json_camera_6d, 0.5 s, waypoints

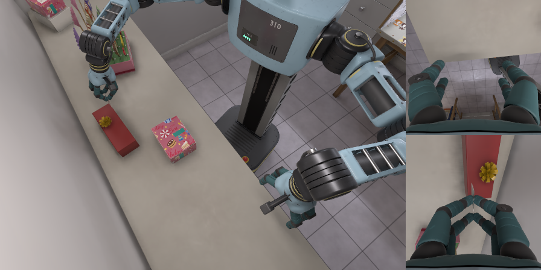R -370 -155 841, -23 52 82, -75 44 -49, 0, tips 19 -5 131, 19 6 131, -19 5 131, -19 -6 131. L 197 158 548, 2 43 90, -45 -80 39, 100, tips 19 58 131, 19 -58 131, -19 -58 131, -19 58 131. Base. Camera 1680, -2 -43 -90
{"right": {"position": [-0.370, -0.155, 0.841], "rotation": [0.617, 0.733, -0.289, -0.753, 0.441, -0.489], "gripper": 0.000, "thumb": [0.019, -0.005, 0.131], "index": [0.019, 0.006, 0.131], "middle": [-0.019, 0.005, 0.131], "ring": [-0.019, -0.006, 0.131]}, "left": {"position": [0.197, 0.158, 0.548], "rotation": [-0.891, 0.415, -0.183, -0.453, -0.800, 0.393], "gripper": 0.100, "thumb": [0.019, 0.058, 0.131], "index": [0.019, -0.058, 0.131], "middle": [-0.019, -0.058, 0.131], "ring": [-0.019, 0.058, 0.131]}, "base": [0.000, 0.000, 0.000]}

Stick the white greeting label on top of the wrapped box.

{"right": {"position": [-0.266, -0.104, 0.778], "rotation": [0.592, 0.739, -0.323, -0.777, 0.417, -0.470], "gripper": 0.000, "thumb": [0.019, 0.006, 0.125], "index": [0.019, -0.013, 0.121], "middle": [-0.019, -0.012, 0.121], "ring": [-0.019, 0.012, 0.121]}, "left": {"position": [0.197, 0.159, 0.548], "rotation": [-0.891, 0.415, -0.183, -0.453, -0.801, 0.392], "gripper": 0.100, "thumb": [0.019, 0.058, 0.131], "index": [0.019, -0.058, 0.131], "middle": [-0.019, -0.058, 0.131], "ring": [-0.019, 0.058, 0.131]}, "base": [0.000, 0.000, 0.000]}
